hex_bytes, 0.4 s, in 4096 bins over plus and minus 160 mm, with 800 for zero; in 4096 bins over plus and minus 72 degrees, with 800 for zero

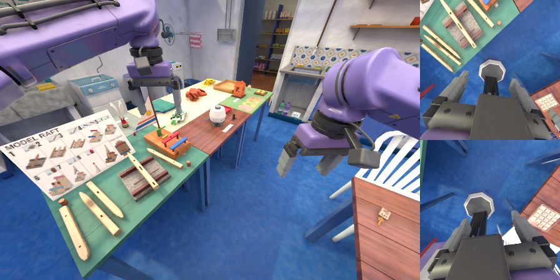R 230 277 224, 0 100 1, 100 0 4, 94. L -145 190 377, 0 100 1, 100 0 4, 94. Base. Head -2 39. Camera 655, 0 63 78, 100 0 0

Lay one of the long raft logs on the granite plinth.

7FB7FC7FB8008008000007F87FF804800800800000BBB800801800800
